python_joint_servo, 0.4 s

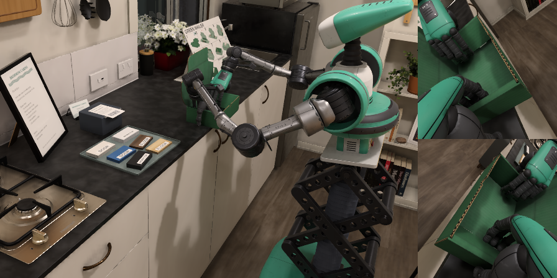R joints 67 26 -45 81 75 -89 -50, 566 -87 928, 11 -14 -98, 3 99 -13, 44, tips 15 20 124, 21 77 125, 4 81 125, -13 77 122, -28 74 109. L joints 61 27 -35 82 74 -94 -48, 554 122 923, 0 9 -100, -12 99 9, 43, tips 15 -14 124, 21 -72 126, 4 -71 125, -12 -71 122, -28 -76 110. Torso joints 230. Base. Camera -107 1498 1631, 37 -81 -46, -90 -44 6
right.servo_j([1.176, 0.460, -0.783, 1.422, 1.305, -1.546, -0.878])
right.gripper.move(0.044)
right.move_thumb(0.015, 0.020, 0.124)
right.move_index(0.021, 0.077, 0.125)
right.move_middle(0.004, 0.081, 0.125)
right.move_ring(-0.013, 0.077, 0.122)
right.move_little(-0.028, 0.074, 0.109)
left.servo_j([1.066, 0.468, -0.603, 1.427, 1.287, -1.644, -0.839])
left.gripper.move(0.043)
left.move_thumb(0.015, -0.014, 0.124)
left.move_index(0.021, -0.072, 0.126)
left.move_middle(0.004, -0.071, 0.125)
left.move_ring(-0.012, -0.071, 0.122)
left.move_little(-0.028, -0.076, 0.110)
torso.move(0.230)
base.move(0.000, 0.000, 0.000)

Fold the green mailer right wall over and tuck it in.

right.servo_j([1.162, 0.473, -0.804, 1.457, 1.257, -1.517, -0.888])
right.gripper.move(0.022)
right.move_thumb(0.015, 0.029, 0.123)
right.move_index(0.021, 0.071, 0.125)
right.move_middle(0.004, 0.078, 0.125)
right.move_ring(-0.013, 0.075, 0.122)
right.move_little(-0.028, 0.075, 0.109)
left.servo_j([1.064, 0.478, -0.588, 1.408, 1.316, -1.654, -0.891])
left.gripper.move(0.037)
left.move_thumb(0.015, -0.013, 0.124)
left.move_index(0.021, -0.063, 0.126)
left.move_middle(0.004, -0.068, 0.126)
left.move_ring(-0.012, -0.069, 0.121)
left.move_little(-0.028, -0.069, 0.110)
